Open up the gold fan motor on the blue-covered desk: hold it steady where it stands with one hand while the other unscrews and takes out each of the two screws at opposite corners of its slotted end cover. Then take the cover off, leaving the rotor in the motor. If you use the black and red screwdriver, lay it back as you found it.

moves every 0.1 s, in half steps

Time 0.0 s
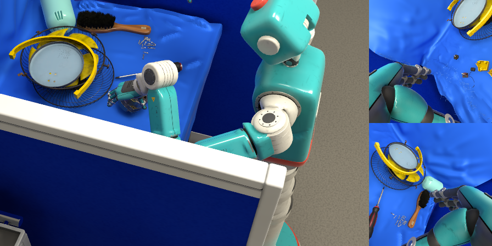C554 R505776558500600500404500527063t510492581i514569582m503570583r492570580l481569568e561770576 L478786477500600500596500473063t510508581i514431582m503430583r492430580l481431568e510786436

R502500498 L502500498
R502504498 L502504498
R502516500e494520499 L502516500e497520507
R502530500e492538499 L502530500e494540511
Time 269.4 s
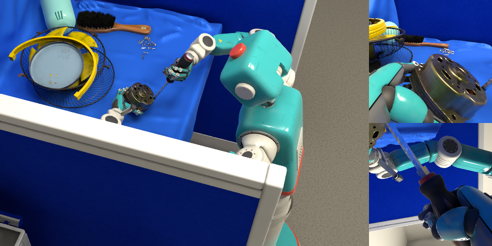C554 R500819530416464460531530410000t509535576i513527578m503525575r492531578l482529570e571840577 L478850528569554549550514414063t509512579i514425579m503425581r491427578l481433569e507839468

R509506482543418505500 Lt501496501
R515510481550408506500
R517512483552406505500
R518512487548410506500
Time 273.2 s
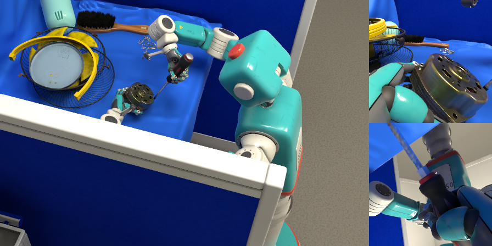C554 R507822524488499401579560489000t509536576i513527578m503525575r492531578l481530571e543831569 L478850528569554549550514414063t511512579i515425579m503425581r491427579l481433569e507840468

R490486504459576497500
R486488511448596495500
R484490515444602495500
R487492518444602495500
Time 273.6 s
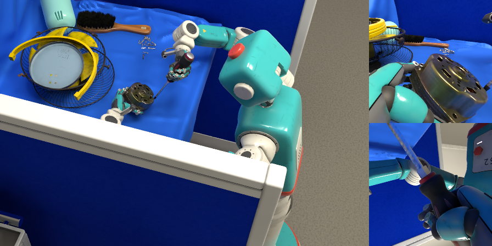C554 R502819526438474426559547434000t509536576i513527578m503525575r492531578l481530571e563838577 L478850528569554549550514414063t511512579i514425579m503425581r491427579l481433569e507840468

R493494519451592496500
R498498513469558497500
hold
R500498500498506500500
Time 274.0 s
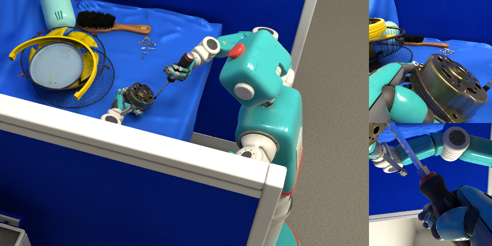C554 R500818531411461477516521404000t509536576i513527578m503525575r492531578l481530571e575839578 L478850528569554549550514414063t510512579i514425579m503425581r491427579l481433569e507840468

hold
R504498497500500500500
R504500497
R502502498
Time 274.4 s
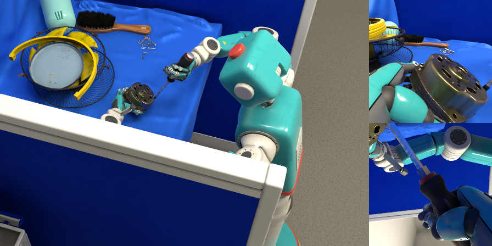C554 R500818531411461478515521403000t509536576i513527578m503525575r492531578l481530571e575839578 L478850528569554549550514414063t510512579i514425579m503425581r491427579l481433569e507840468

R500504498
R500504498
R500506498502498500500
R501504496510484500500
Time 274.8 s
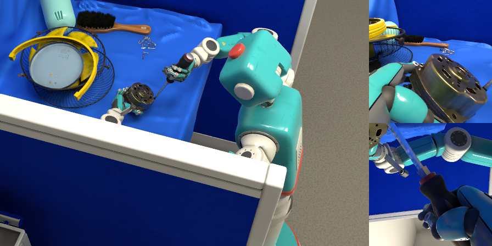C554 R499819531411461477515522404000t509536576i513527578m503525575r492531578l481530571e575840578 L478850528569554549550514414063t510512579i514425579m503425581r491427579l481433569e507840468

R503504491518466501500
R506504485529444503500
R509506480539426505500
R513508482548412506500
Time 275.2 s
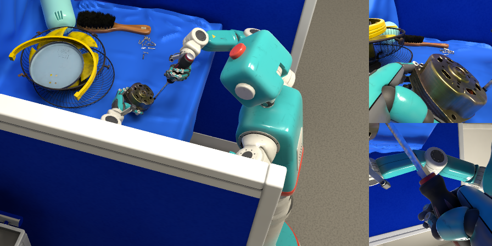C554 R501820527427468439548540422000t509536576i513527578m503525575r492531578l481530571e565839577 L478850528569554549550514414063t509512579i515425579m503425581r491427578l481433569e507839468

R515510483552406505500
R518510485549408504500
R516510489543418503500
R511506494527450504500
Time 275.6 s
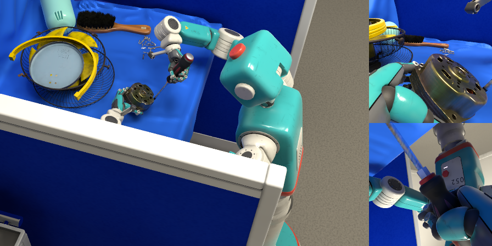C554 R506822524481495402578559482000t509536576i513527578m503525575r492531578l481530571e545832570 L478850528569554549550514414063t509512579i515425579m503425581r491427578l481433569e507839468

R505504495511480502500
hold
hold
R502500498
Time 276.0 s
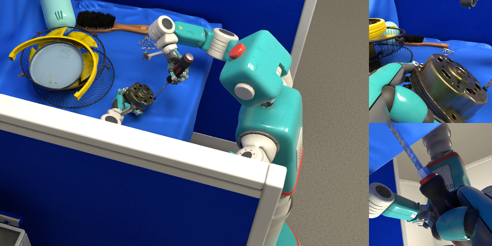C554 R507823524489500401579561492000t509536576i513527578m503525575r492531578l481530571e542831568 L478850528569554549550514414063t509512579i515425579m503425581r491427578l481433569e507839468

R504498497
R506494497
R506490499496506499500
R498488502477540498500
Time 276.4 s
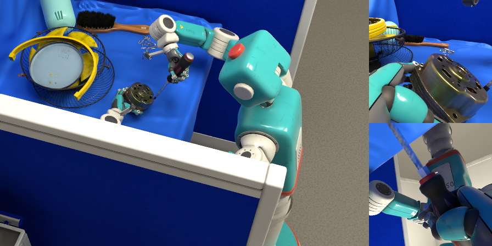C554 R506821524484497401579560485000t509536576i513527578m503525575r492531578l481530571e543831569 L478850528569554549550514414063t510512579i515425579m503425581r491427579l481433569e507840468

R489488504459576497500
R486488511449596497500
R484490515446602495500
R487492518446602495500
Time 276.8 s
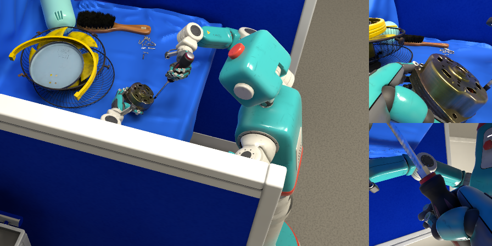C554 R501819528426468441546539420000t509536576i513527578m503525575r492531578l481530571e563838577 L478850528569554549550514414063t510512579i514425579m503425581r491427579l481433569e507840468

R491496520451594496500
R498498513467558497500
R501498504488522500500
hold
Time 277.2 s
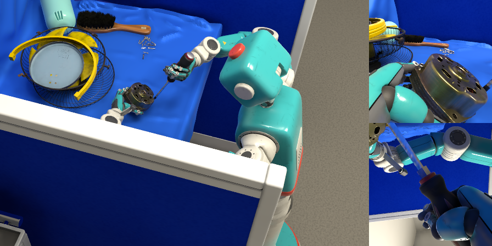C554 R500818531411461478515521403000t509536576i513527578m503525575r492531578l481530571e575839578 L478850528569554549550514414063t510512579i514425579m503425581r491427579l481433569e507840468

hold
R502500498
R500504498500502500500
R500506498
R500506498502498500500
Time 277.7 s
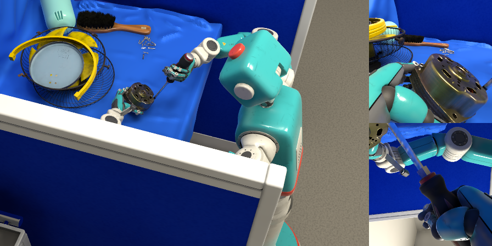C554 R499819531410461478514521403000t509536576i513527578m503525575r492531578l481530571e575839578 L478850528569554549550514414063t510512579i514425579m503425581r491427579l481433569e507840468

R501504494508484501500
R502502489518466501500e471498499
R506504485531444503500
R509506482539424505500
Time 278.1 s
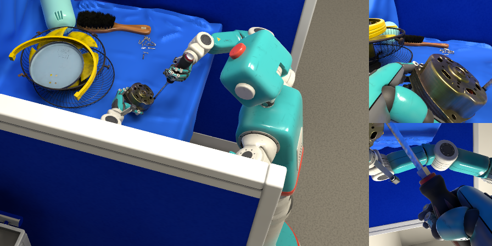C554 R500820529419465453535534413000t509536576i513527578m503525575r492531578l481530571e570839578 L478850528569554549550514414063t509512579i514425579m503425581r491427578l481433569e507839468

R513508482547412504500
R515510483551406503500
R518510487549408504500
R518510489543418505500
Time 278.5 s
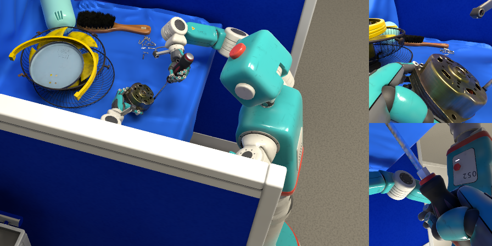C554 R505822525467488406575557467000t509536576i513527578m503525575r492531578l481530571e549834572 L478850528569554549550514414063t509512579i515425579m503425581r491427578l481433569e507839468

R513506492527450504500
R507500495510480500500
R506494499
R506490499496506501500
